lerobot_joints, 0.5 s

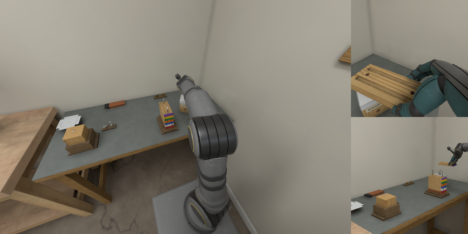R joints -18 10 -32 96 -37 39 108, 565 -163 236, 58 4 -81, 7 -100 0, 52, tips 12 9 104, 17 73 105, 4 73 105. Torso joints 474. Base. Camera 17 131 631, 68 -24 -69, -34 -94 0
{"j1.pos": -18.3, "j2.pos": 10.5, "j3.pos": -31.5, "j4.pos": 95.7, "j5.pos": -36.6, "j6.pos": 39.2, "j7.pos": 108.4, "grip.pos": 64, "thumb_x.pos": 11.9, "thumb_y.pos": 8.7, "thumb_z.pos": 104.4, "index_x.pos": 17.5, "index_y.pos": 72.8, "index_z.pos": 105.2, "middle_x.pos": 3.8, "middle_y.pos": 73.4, "middle_z.pos": 105.1, "t1.pos": 474.3, "forward.pos": 0.0, "left.pos": 0.0, "turn_left.pos": 0.0}

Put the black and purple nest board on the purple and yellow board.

{"j1.pos": -32.1, "j2.pos": 10.4, "j3.pos": -26.1, "j4.pos": 92.8, "j5.pos": -44.8, "j6.pos": 57.2, "j7.pos": 127.4, "grip.pos": 46, "thumb_x.pos": 14.3, "thumb_y.pos": 42.6, "thumb_z.pos": 95.4, "index_x.pos": 17.1, "index_y.pos": 50.3, "index_z.pos": 102.2, "middle_x.pos": 3.7, "middle_y.pos": 61.9, "middle_z.pos": 103.4, "t1.pos": 474.3, "forward.pos": 0.0, "left.pos": -0.1, "turn_left.pos": 0.0}
